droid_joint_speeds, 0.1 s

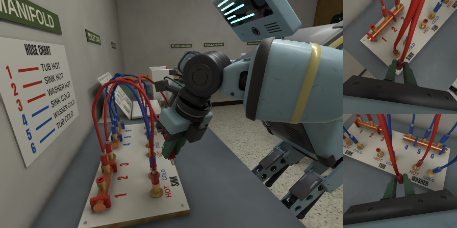R joints 140 44 -99 126 -115 67 55, 528 -114 149, 58 23 -78, 53 -83 15, 19. L joints 137 57 -96 98 -77 69 -21, 592 266 160, 29 -35 -89, -86 -50 -8, 19. Torso joints 313. Base. Camera 649 643 380, -15 -94 -32, -98 18 -4

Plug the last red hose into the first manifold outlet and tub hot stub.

[-0.31, -0.62, 0.05, -0.38, -0.72, -0.02, 0.84, 1.00, -0.30, -0.13, 0.12, -0.59, 0.24, -0.45, -0.39, 1.00, 0.008, 0.000, 0.000, 0.00]
